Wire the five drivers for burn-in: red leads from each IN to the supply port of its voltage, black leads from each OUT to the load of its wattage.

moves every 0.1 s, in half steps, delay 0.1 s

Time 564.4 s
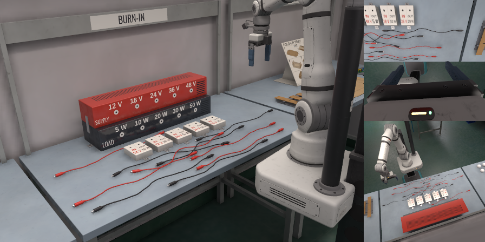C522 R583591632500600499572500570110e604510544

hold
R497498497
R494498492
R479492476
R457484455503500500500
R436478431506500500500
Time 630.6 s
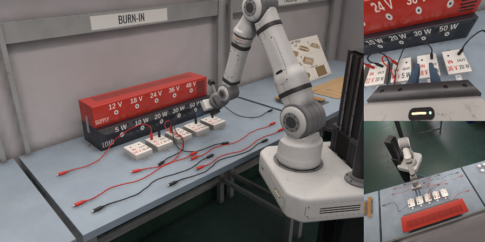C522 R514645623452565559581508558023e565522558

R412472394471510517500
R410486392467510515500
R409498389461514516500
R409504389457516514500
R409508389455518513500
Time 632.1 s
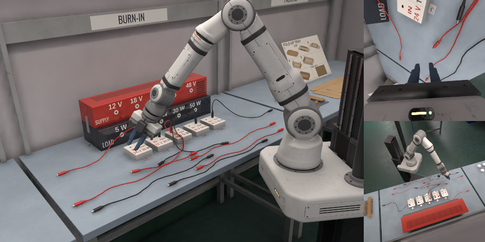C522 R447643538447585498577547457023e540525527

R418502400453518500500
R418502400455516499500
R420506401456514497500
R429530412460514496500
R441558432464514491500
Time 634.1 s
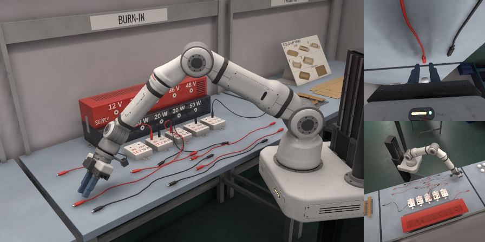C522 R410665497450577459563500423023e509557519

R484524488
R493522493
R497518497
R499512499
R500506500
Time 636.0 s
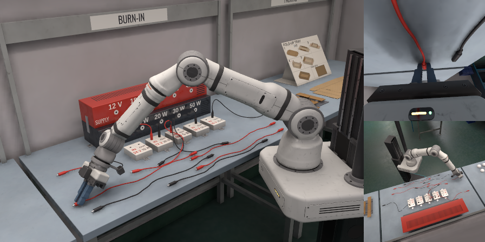C522 R407670495451577459564500423011e505563518

R517410540528480505500
R524414566543472504500
R533438588554470501500
R538464603559470498500
R538478606562470495500
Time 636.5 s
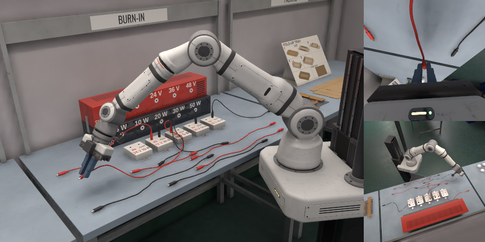C522 R412650509454585474578524442011e516548520

R536482602562472492500
R536480596563472493500
R535480595562470495500
R533480594561468493500
R532478595562468492500
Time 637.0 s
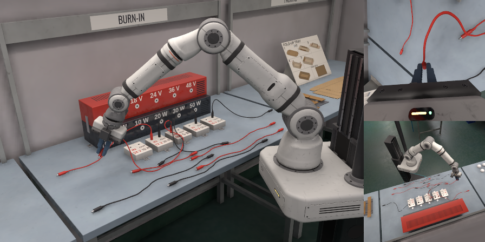C522 R422644536461591514590541486011e523539522

R535478598562470492500
R536478599559468492500
R538482603558468491500
R539486607553468489500
R539508607548470487500
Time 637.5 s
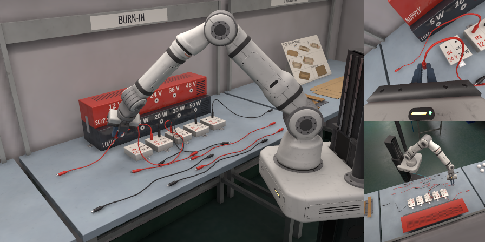C522 R432638563457576548590528534011e528534525

R536532599542472484500
R524560566531474485500
R511578532518478487500
R505568510508488491500
R501544501
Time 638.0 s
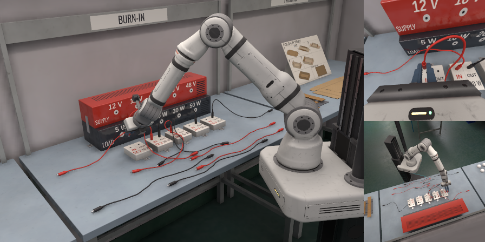C522 R440649584452565559579502562011e525539534

R500520497
R500508500
R500504500
hold
hold
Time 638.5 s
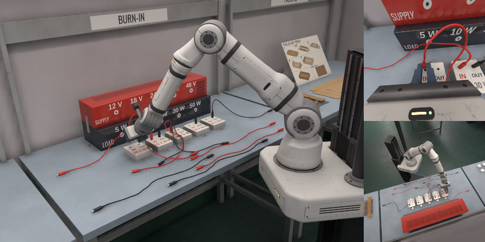C522 R440656584452565559578500563011e521543535

hold
hold
R501506501
R501514501
R501514501
R500510500
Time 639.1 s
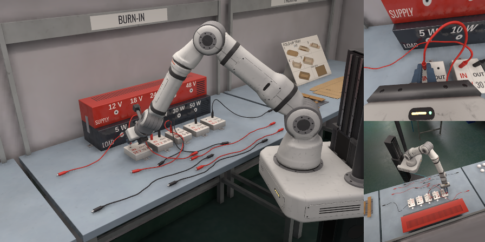C522 R440658584452565559578500563011e521544535

R500510500
R500512500
R500514500
R501516499
R500518500
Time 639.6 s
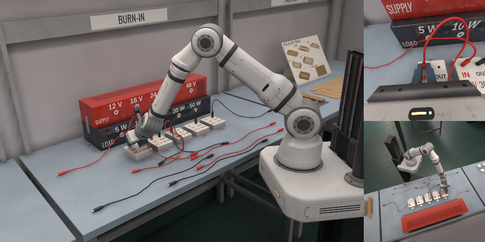C522 R440661584452564560578500563011e519546536

R500522500
R500522500499500499500
hold
R500510500
R501504499
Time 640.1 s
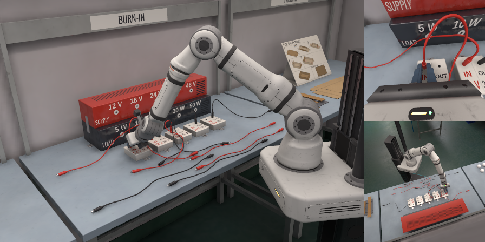C522 R440662584451563560578500563011e518548536

R501500499
R501494499
hold
hold
R501498499
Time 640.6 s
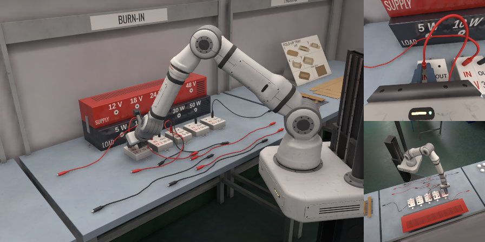C522 R440662584452565559578500563011e518547536

R501504499500500500512
hold
R501500499
hold
hold
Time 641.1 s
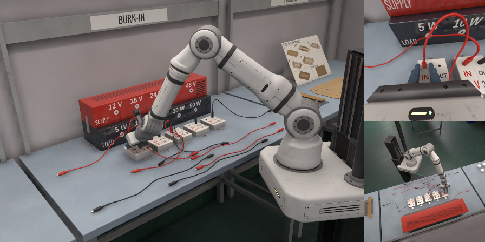C522 R440662584452565559578500563023e518547536

hold
hold
R501500501
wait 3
R504494496
R509486487
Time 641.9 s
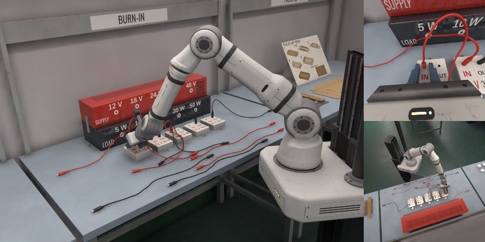C522 R440663584452565559578500563023e518547536

R527464468503500500500
R545442452504496496500
R556420448516486480500
R566414455530478465500
R575428469534476452500
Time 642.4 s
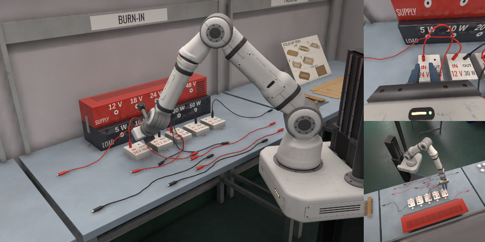C522 R449650575453564561574491566023e527536529

R584450483530478444500
R589476490525480438500
R587494488520480434500
R584504488514480434500
R580510490509480432500
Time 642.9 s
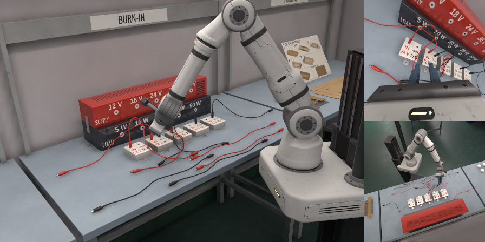C522 R471639569473567569541443571023e541524522

R580514490503480432500
R579514488497480432500
R582514488490480431500
R582514488483480433500
R584510488476480434500
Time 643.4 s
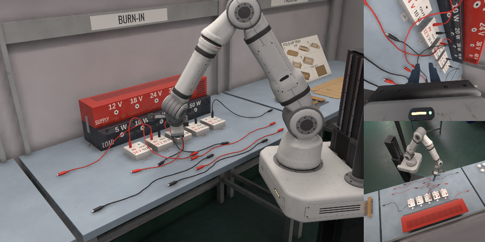C522 R493642565504574567485434574023e544522521

R586512490471482437500
R578530493467486439500
R562552498462490441500
R538566503463494452500
R520564505469496463500
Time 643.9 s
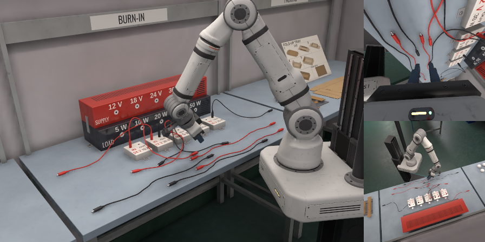C522 R514649563540578548446478581023e540525526

R510542504481498480500
R504520501
R503508500
R501506501
hold
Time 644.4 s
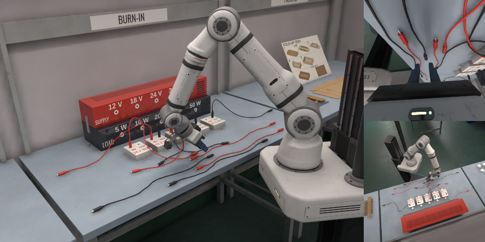C522 R517659564552577537442500582023e531533532

hold
hold
R512514511500494500500
R523530522500486500500
R529536527500486500500
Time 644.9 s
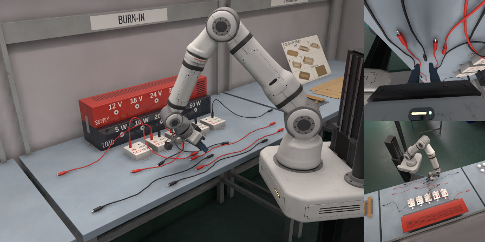C522 R518661565552577538441500581023e530534532

R528534526500492500500
R519530518500496500500
R510526510
R506520503
R501514501
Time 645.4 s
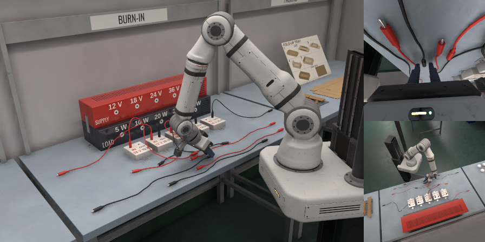C522 R524669570549577541435500576023e527537536

hold
R500504500500500500477
hold
hold
hold
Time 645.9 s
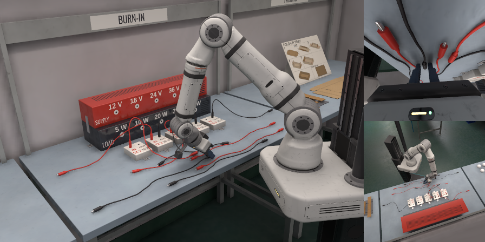C522 R524671570550576541435501576014e526539537

hold
hold
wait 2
R497496503
R494484503500500503500
R490456502498508514500
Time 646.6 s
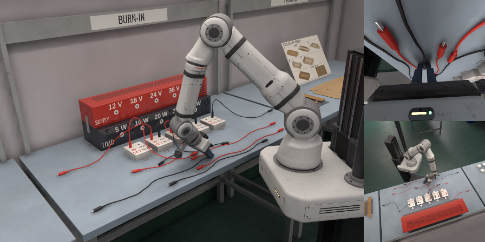C522 R524670570549577541435500576011e526538537

R486430503495518526500
R479420505492530541500
R469424507488538554500
R454436512487540559500
R438450517487540559500
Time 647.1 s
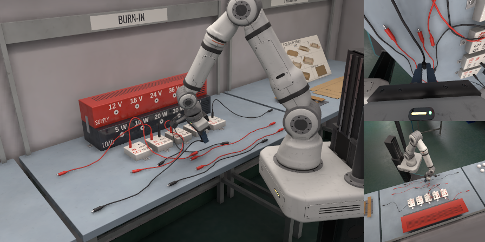C522 R517652572526593526459487590011e548522536

R423464519487542559500
R416474520488542560500
R410478523490542561500
R407480523492544558500
R409480525496542554500
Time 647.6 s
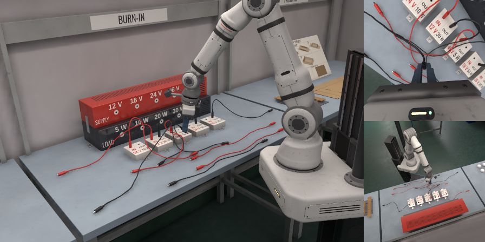C522 R495643577479597514506487599011e560517537

R413482523500538550500
R424486520503534541500
R437490512503526530500
R448492509504520523500
R452492510506520520500
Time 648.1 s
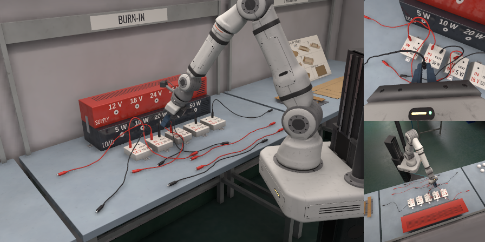C522 R475639583451583527541495591011e556519539

R449490510506522520500
R427490517508530524500
R403492525511538529500
R409522525512540522500
R429554518512536514500
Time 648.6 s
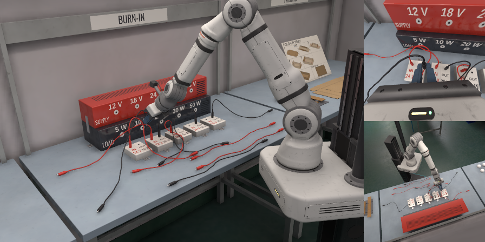C522 R455638589445569548565499576011e545524538

R458568510507526507500
R483568503503516503500
R497552500500508500500
R500534497
R501518499
